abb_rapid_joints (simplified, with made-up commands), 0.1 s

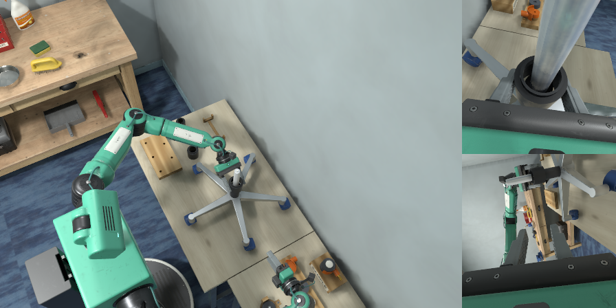R joints 29 47 -18 96 -57 78 23, 569 -246 281, 1 97 -26, -1 -26 -97, 36. L joints 72 45 -89 85 -46 49 -77, 641 122 173, 0 -83 -55, -100 0 0, 64. Torso joints 712. Base. Camera 182 -493 1781, 28 41 -87, 86 -51 4
T_ROB_R: MoveAbsJ [28.5,47.0,-17.9,96.0,-57.3,78.3,23.2], v10, fine, tool0;
T_ROB_R: g_MoveTo 35.7;
T_ROB_L: MoveAbsJ [71.9,45.0,-88.5,85.2,-46.3,48.9,-76.5], v10, fine, tool0;
T_ROB_L: g_MoveTo 64.4;
Set_torso [711.5];
Set_base [0.0,0.0,0.0];

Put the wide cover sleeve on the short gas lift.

T_ROB_L: MoveAbsJ [71.0,44.6,-88.5,84.4,-46.4,48.7,-77.4], v100, fine, tool0;
T_ROB_L: g_MoveTo 60.5;
Set_base [0.0,0.1,0.0];
